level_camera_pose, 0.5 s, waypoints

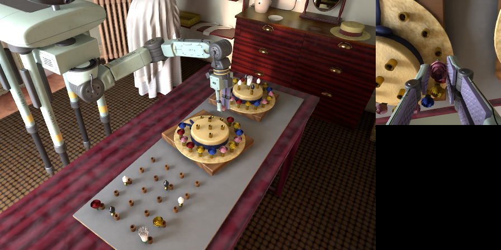R 157 697 996, 11 99 -13, 76 0 65, 24. Base. Camera 1639, 1 63 78, 100 -1 0
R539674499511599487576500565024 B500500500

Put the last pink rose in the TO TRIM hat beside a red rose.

R539679498511599487577500564020
